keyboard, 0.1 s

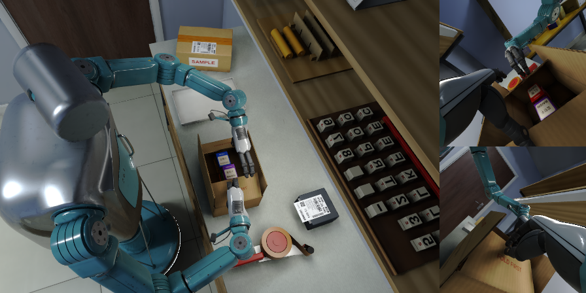R 80 998 400, -4 69 72, -2 -72 69, 0, tips 15 40 124, 22 56 125, 4 54 125. L 114 990 501, 8 96 -25, -29 26 92, 96, tips 15 35 107, 21 -130 107, 4 -130 108. Base. Camera 1161, 4 87 49, 100 -4 0

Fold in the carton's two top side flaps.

R> a1 f6 w3 index -1 -1 0 L> d1 f12 s4 i2 j1
